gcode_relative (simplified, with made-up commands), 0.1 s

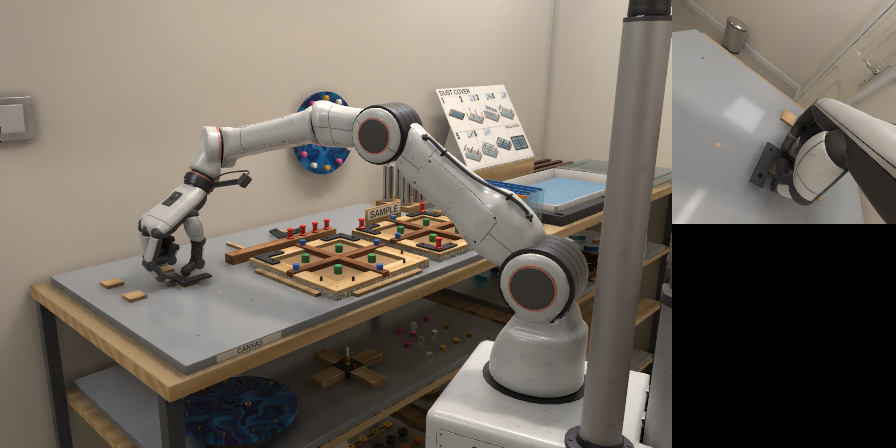R 772 87 867, 0 0 -100, 29 96 0, 5, tips 24 46 156, 25 83 158, 9 61 105, -14 57 94, -30 55 85. Base. Camera -116 979 1312, 48 -84 -26, -87 -49 -1

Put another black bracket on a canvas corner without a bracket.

G91 G1 X0.0 Y0.0 Z0.0 A0.0 B0.0 C0.0 S0.0
M100 (thumb) -0.2 4.1 -1.6
M100 (index) 0.7 -4.1 -1.6
M100 (middle) 0.0 0.0 -3.0
M100 (ring) 0.1 0.0 -3.8
M100 (little) 1.0 1.0 -3.0
